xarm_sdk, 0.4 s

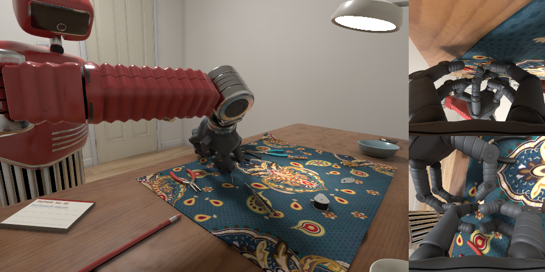R 621 -206 21, -5 66 -75, 76 -46 -46, 0, tips 0 0 147, 18 11 108, -18 11 108, -18 -11 108. L 616 -188 22, -24 -76 -60, 97 -23 -10, 40, tips 18 28 130, 18 -28 131, -18 -28 131, -18 28 131. Camera 594 -757 222, 0 97 -25, 100 1 2
right.set_servo_cartesian([621.1, -205.5, 21.3, -148.6, -29.1, 42.5])
right.set_gripper_position(0)
right.move_thumb(0.0, -0.3, 146.9)
right.move_index(18.4, 11.3, 108.3)
right.move_middle(-18.4, 10.9, 108.2)
right.move_ring(-18.4, -11.3, 108.4)
left.set_servo_cartesian([615.9, -187.8, 22.0, -170.5, 52.6, 84.5])
left.set_gripper_position(269)
left.move_thumb(18.5, 28.1, 130.4)
left.move_index(18.4, -27.8, 130.8)
left.move_middle(-18.4, -27.6, 130.9)
left.move_ring(-18.4, 27.8, 130.9)

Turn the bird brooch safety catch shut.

right.set_servo_cartesian([622.9, -207.9, 19.4, -148.6, -29.0, 42.5])
right.move_thumb(-0.2, 0.3, 146.6)
right.move_index(18.4, 12.0, 108.9)
right.move_middle(-18.4, 11.2, 108.9)
right.move_ring(-18.4, -11.4, 108.3)
left.set_servo_cartesian([616.1, -187.8, 18.6, -169.8, 52.6, 85.0])
left.set_gripper_position(284)
left.move_thumb(18.5, 30.7, 131.7)
left.move_index(18.4, -27.2, 130.6)
left.move_middle(-18.4, -27.2, 130.8)
left.move_ring(-18.4, 27.4, 130.8)
